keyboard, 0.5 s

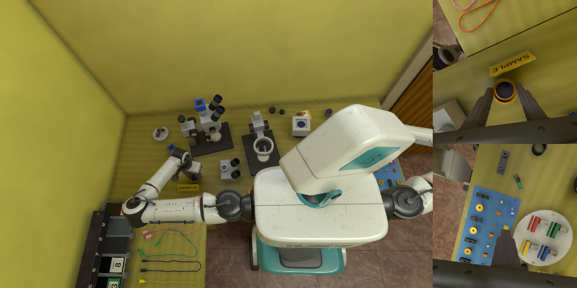R 444 1123 464, -1 100 0, -14 0 99, 0. L -303 1190 437, 0 100 0, -96 0 28, 55. Base. Camera 1240, -14 88 45, 99 16 0

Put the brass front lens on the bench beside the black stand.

L> d17 r14 s3 k1 e2 x10
